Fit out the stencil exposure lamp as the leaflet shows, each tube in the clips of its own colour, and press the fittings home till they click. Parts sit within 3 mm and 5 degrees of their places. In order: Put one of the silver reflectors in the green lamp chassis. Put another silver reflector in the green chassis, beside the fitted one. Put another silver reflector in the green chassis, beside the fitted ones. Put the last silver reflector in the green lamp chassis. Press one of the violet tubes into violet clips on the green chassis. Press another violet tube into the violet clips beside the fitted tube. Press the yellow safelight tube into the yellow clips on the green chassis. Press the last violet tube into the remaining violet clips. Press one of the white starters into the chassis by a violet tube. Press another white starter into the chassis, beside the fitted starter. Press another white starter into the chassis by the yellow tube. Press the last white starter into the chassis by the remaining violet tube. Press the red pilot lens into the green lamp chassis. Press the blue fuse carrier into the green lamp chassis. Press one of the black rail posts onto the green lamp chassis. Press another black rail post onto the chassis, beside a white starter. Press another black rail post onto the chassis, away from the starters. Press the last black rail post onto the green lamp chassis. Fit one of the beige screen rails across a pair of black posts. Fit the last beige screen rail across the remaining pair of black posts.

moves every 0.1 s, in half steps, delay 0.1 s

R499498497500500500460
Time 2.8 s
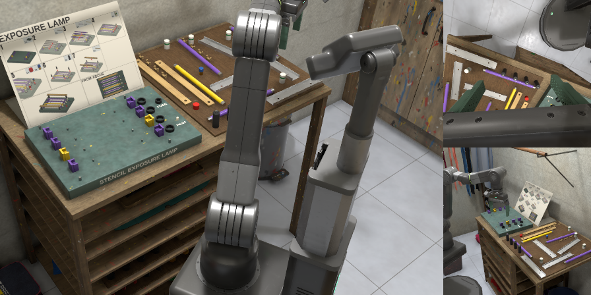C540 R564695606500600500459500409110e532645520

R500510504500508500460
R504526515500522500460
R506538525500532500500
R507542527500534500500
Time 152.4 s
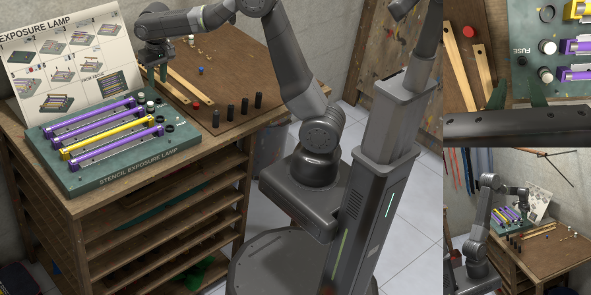C540 R469754636500600499422500437034e537653592

R525506601
R525506601
R525504601
R525504601501502502500
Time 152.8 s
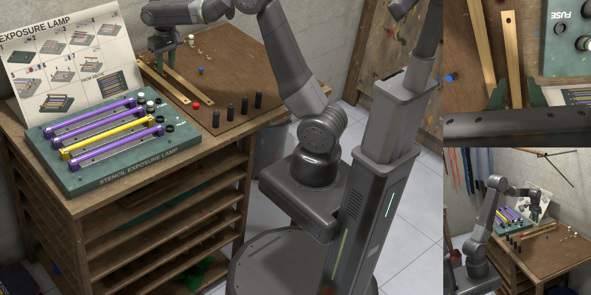C540 R474756658500600499422500437034e536658604

R525504601
R527504600
R525506601
R525506601
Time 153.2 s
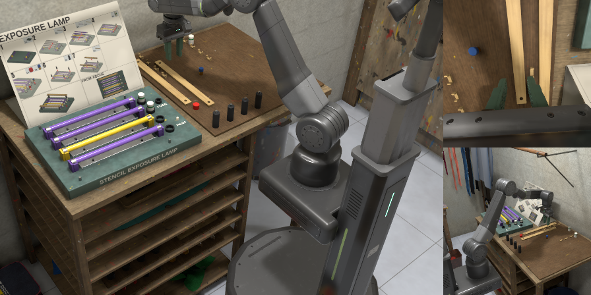C540 R479757680500600499422499437034e535665617

R525504601
R525504601
R525506601
R526506599
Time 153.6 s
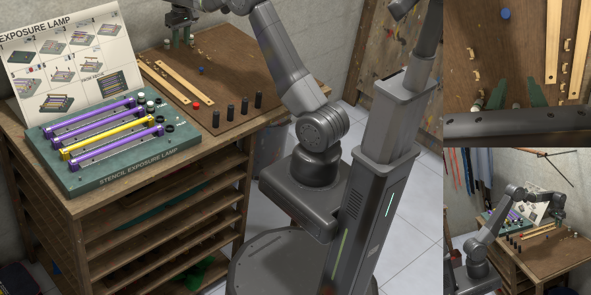C540 R485759706500600499422499437034e534676631

R526504599
R524504595
R520506583
R515504565
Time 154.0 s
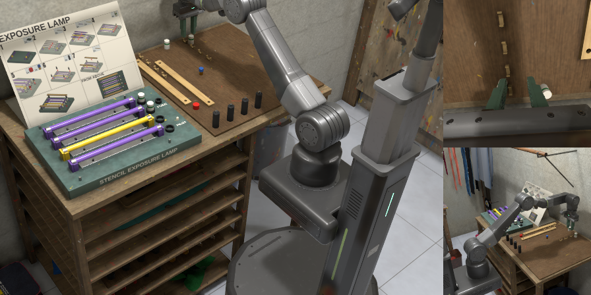C540 R490760724500600499422499437034e533693645

R509500535
hold
hold
R501498497502500499500
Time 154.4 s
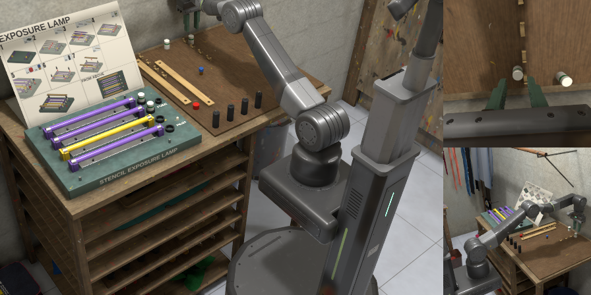C540 R491760731500600499422499437034e533699648

hold
hold
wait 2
R499498496
hold
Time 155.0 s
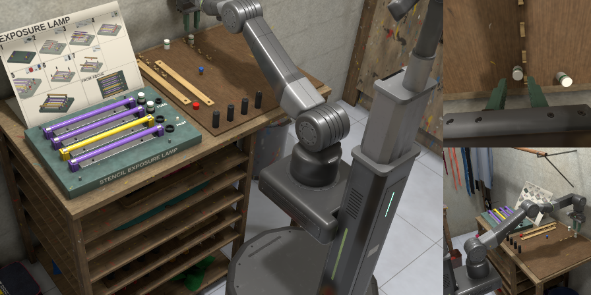C540 R491760731500600500422500437034e533699648

R499498496
hold
hold
hold
R503522498
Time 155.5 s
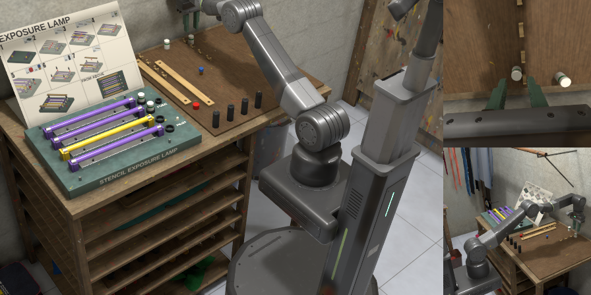C540 R491760731500600500422500437034e533699648

R503544498
R502550499
R500540500
R501522497
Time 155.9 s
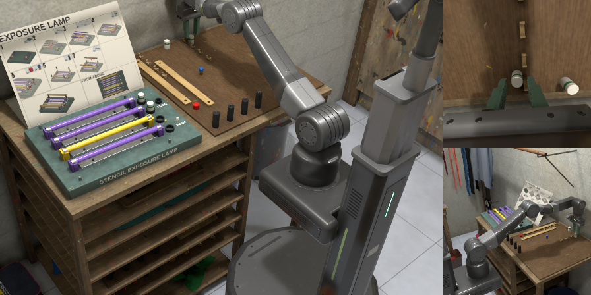C540 R491769731500600500422500437034e532700648

hold
hold
R502498499501500502467
hold
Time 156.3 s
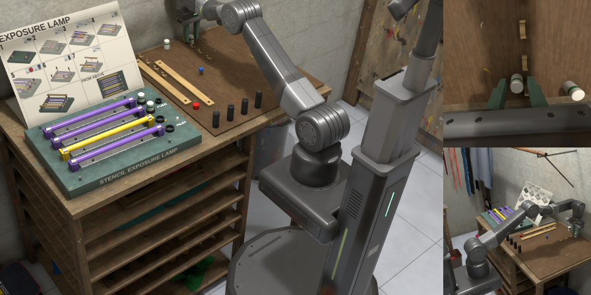C540 R491771731500600500422500437034e532700648

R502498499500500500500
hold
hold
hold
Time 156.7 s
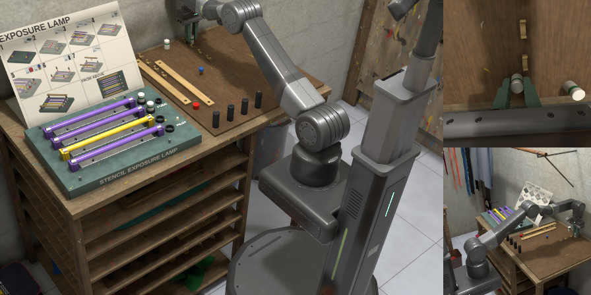C540 R491771731500600500422500437019e532700648

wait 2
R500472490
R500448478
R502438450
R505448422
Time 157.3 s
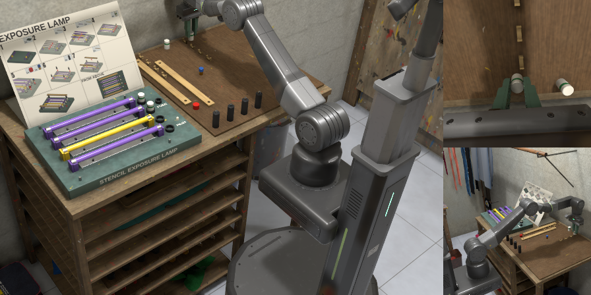C540 R491763726500600500422500437021e534691644

R503458401
R501472395
R503484394
R502490392
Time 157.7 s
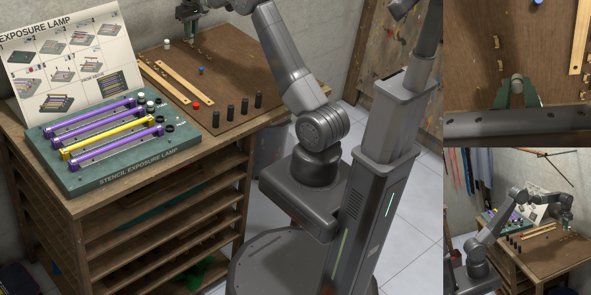C540 R492756704500600500422500437019e538670628

R501494391
R502496392
R502498392
R499498392
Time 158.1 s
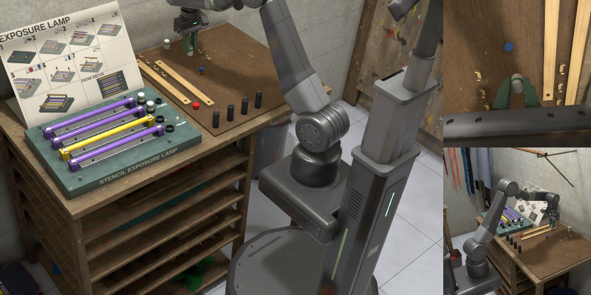C540 R492756677500600500422500437019e543658613

R495498392
R493498394
R490498393
R486498394
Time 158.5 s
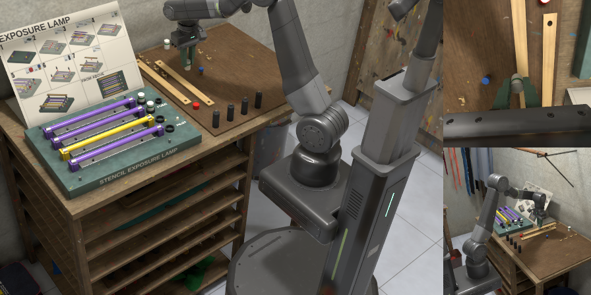C540 R490756657500600500422500437019e546650599

R481498394
R480498395
R474498397
R469498398
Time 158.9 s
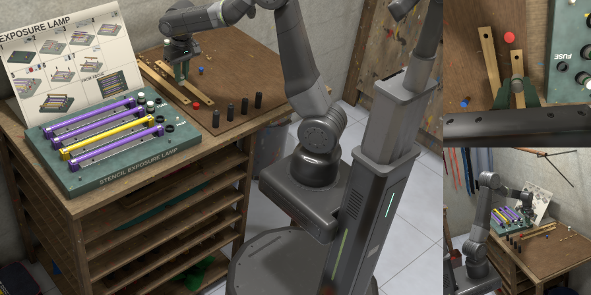C540 R485755634500600501422500437019e548647588

R466500400
R464500401
R463502399
R464506404
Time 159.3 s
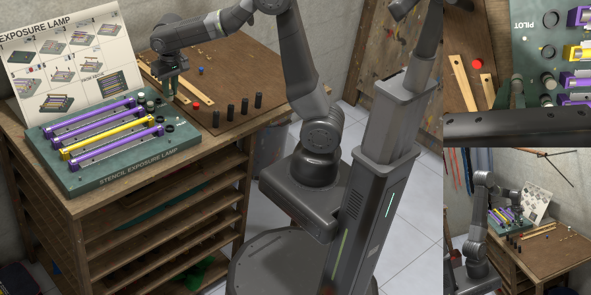C540 R476756612500600501422500437019e547646579

R473514424
R481518447
R492512474
R500504493
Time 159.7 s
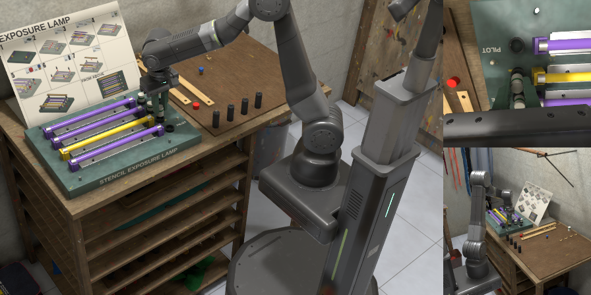C540 R472759599500600500422500437019e543647575

hold
hold
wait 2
R501498502
R502500503
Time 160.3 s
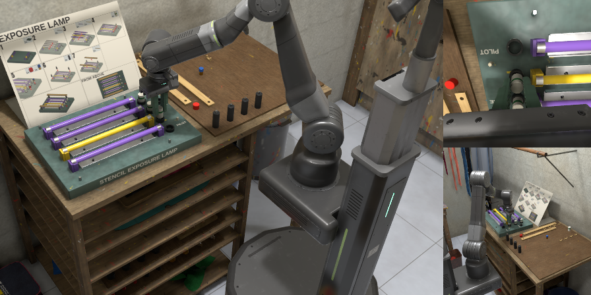C540 R472759600500600500422500437019e543647575

hold
hold
hold
R503502501
R503506501
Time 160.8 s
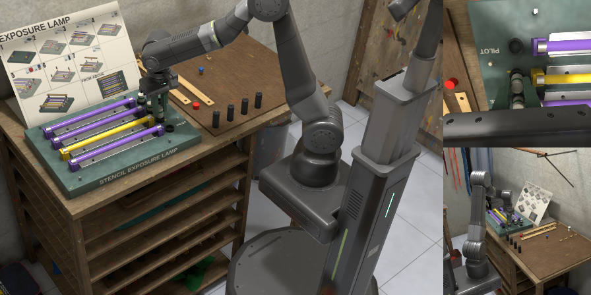C540 R472760600500600500422500437019e543647575

R503512501
R503516501
R503518501
R503518501
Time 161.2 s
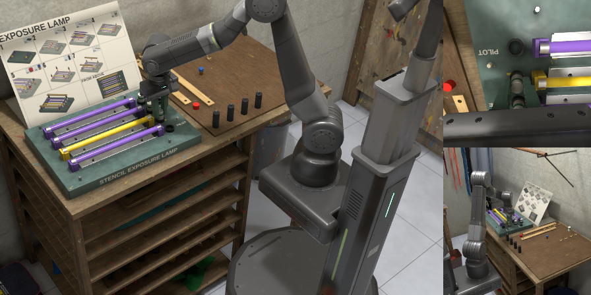C540 R472763600500600500422500437019e541648575

R502514499
R503516501
hold
R503514501
R503506501
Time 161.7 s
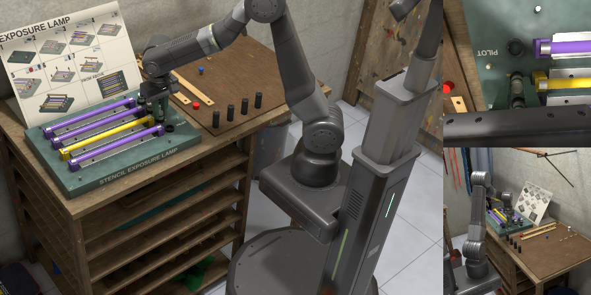C540 R472763600500600500422500437019e541648575

R503496501
R503494501
hold
hold
R503498501
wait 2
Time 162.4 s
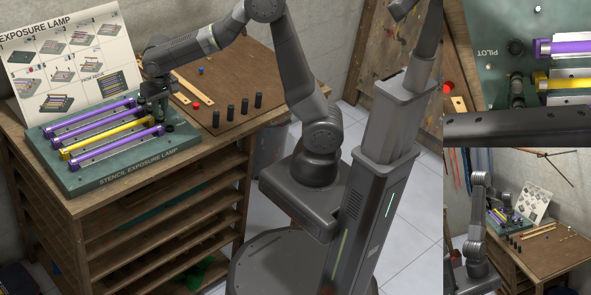C540 R472763600500600500422500437019e541648575

hold
hold
hold
hold
hold
R503498501500500500510
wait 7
R501470504
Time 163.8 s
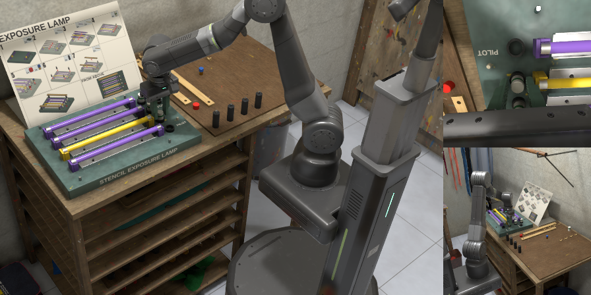C540 R472763600500600500422500437029e541648575

R501444516
R503448554
R501470591501500502505
R499490609504500502500
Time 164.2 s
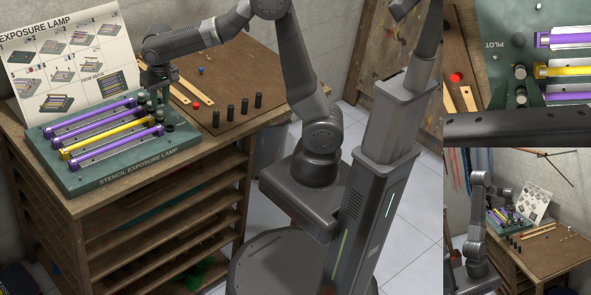C540 R472754608500600500422500437029e544647579

R499500612505500504500
R499504612505500504500
R500504611505500504500
R500506611505500504500
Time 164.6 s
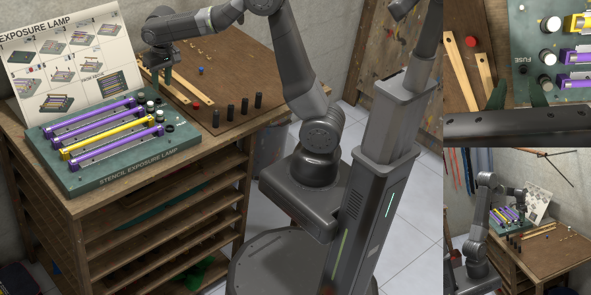C540 R471755635497600503422499437034e541651589

R500506611505500504500
R500506611505500504500
R500506611
R500506611504500502500
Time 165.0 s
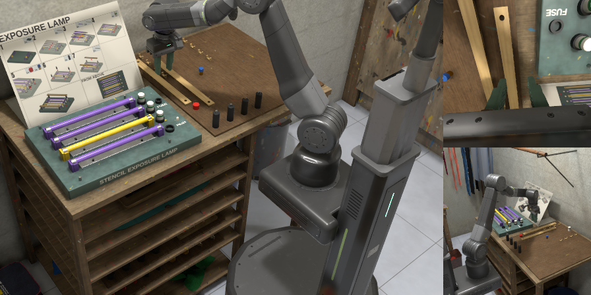C540 R471756657495600505422499437034e536657602

R500506611507500503500
R500504611507500503500
R499504609505500504500
R499506609505502504500
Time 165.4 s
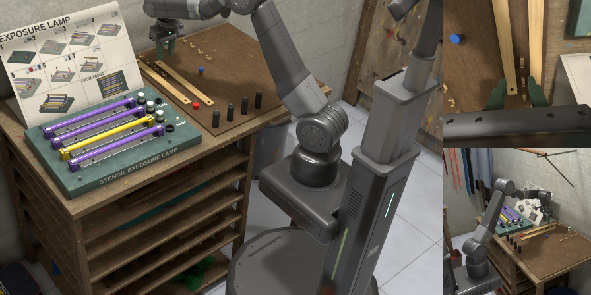C540 R470757682493599508422500437034e532666615

R500506611505502504500
R499506612505500504500
R498506608505500504500
R500504592505500504500
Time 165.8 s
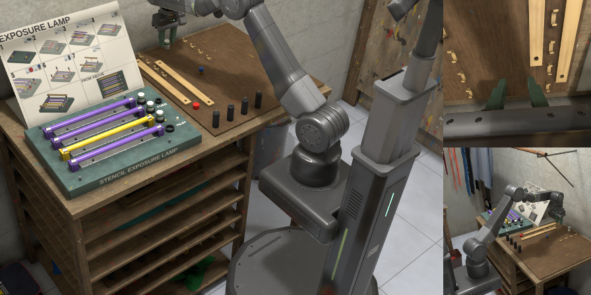C540 R470759709490599512422500438034e528680629

R502502574
R501500540
R501500512
hold
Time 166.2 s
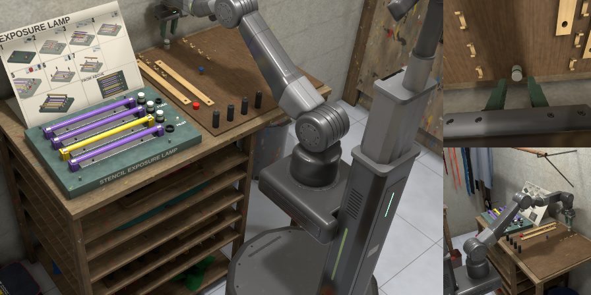C540 R469760719489599513422500438034e527688635

hold
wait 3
R501498497
hold
hold
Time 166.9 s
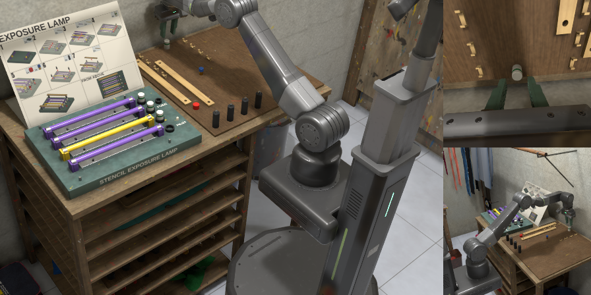C540 R469760719489599513422500438034e527688635

hold
R498522504
R494544509501500502500
R496550508
R500538500
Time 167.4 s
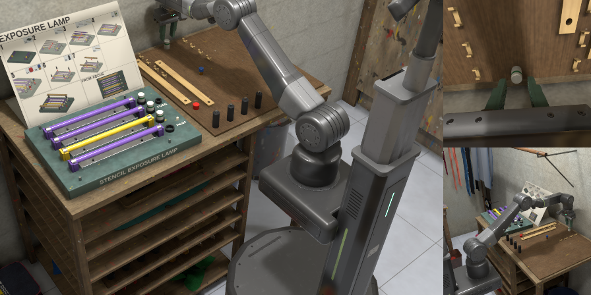C540 R468766720489598513422500438034e526691637

R501522497
R502506499
hold
R502498499500500500466
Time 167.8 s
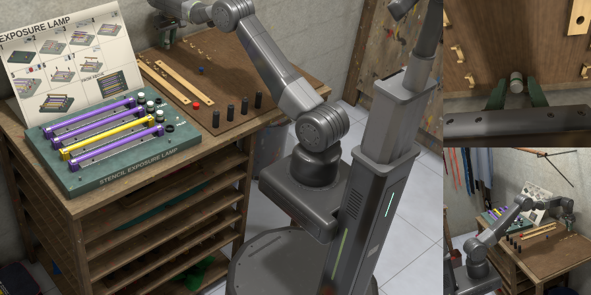C540 R468771720489598513422500438034e525692637

hold
hold
hold
hold
